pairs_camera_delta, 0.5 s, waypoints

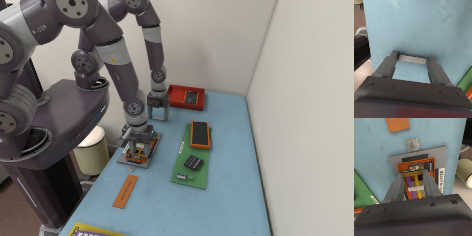R -135 125 696, -4 78 63, -98 -17 14, 43. L -92 -6 912, -7 81 58, 97 18 -13, 69. Base. Camera 540, 7 -82 -57

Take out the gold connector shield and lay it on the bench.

R: position x=+1 y=-6 z=-5 rotation rx=+0.0 ry=-0.1 rz=+0.1 grip=-10 | L: position x=+1 y=-12 z=-10 grip=-1 | base forward=+0 left=+0 turn_left=+0.0
